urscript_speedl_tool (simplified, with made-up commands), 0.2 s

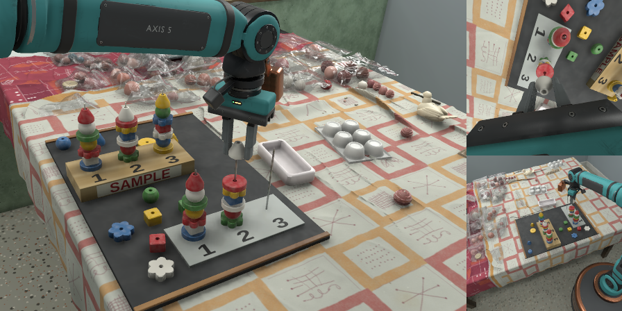R 39 449 762, 0 100 0, -92 0 39, 32. Camera 636, 3 52 85, 100 -7 0

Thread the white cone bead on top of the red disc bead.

speedl(in_tool([0.006, 0.001, 0.016, 0.00, 0.00, 0.00]), a=5)
rq_move(202)
